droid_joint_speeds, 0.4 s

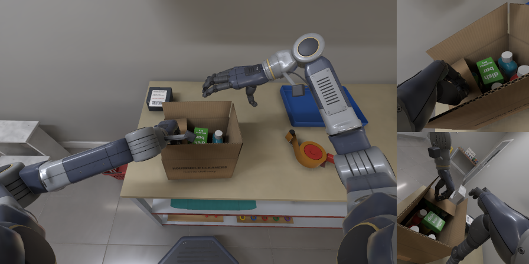R joints 37 60 -51 78 96 -87 -60, 517 -103 331, 7 29 -95, 0 96 29, 96, tips 15 -36 106, 21 130 107, 4 130 108, -13 130 105, -30 123 86. L joints 47 56 -102 114 18 -71 79, 459 65 193, 7 -20 -98, -100 -1 -7, 0, tips 15 -40 123, 21 -51 126, 5 -48 124, -13 -51 122, -28 -53 109. Torso joints 747. Base. Head -1 55. Camera 106 -2 748, 58 -1 -82, -1 -100 0

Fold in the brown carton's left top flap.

[-0.06, -0.15, -0.09, -0.10, -0.10, 0.12, -0.18, 0.00, 0.000, 0.000, 0.000, 0.000, 0.000, 0.000, 0.000, 0.000, 0.000, 0.000, 0.000, 0.000, 0.000, 0.000, 0.000, 0.11, 0.07, 0.02, 0.19, 0.05, -0.08, -0.01, 1.00, 0.012, -0.082, -0.048, -0.005, 0.048, -0.025, 0.001, 0.021, -0.011, 0.000, 0.000, 0.000, 0.000, 0.000, 0.000, -0.004, 0.000, 0.000, 0.000, 0.00, 0.00]
